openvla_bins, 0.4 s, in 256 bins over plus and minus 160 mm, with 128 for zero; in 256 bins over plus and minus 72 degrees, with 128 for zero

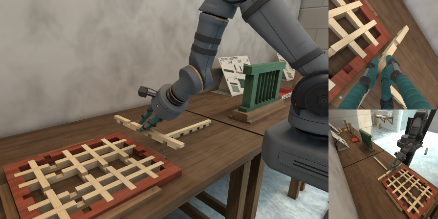R -72 58 800, -52 48 70, -49 -85 22, 21. Base. Camera 397, 1 -95 -31

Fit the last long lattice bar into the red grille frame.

77 140 89 129 74 110 19 128 128 128
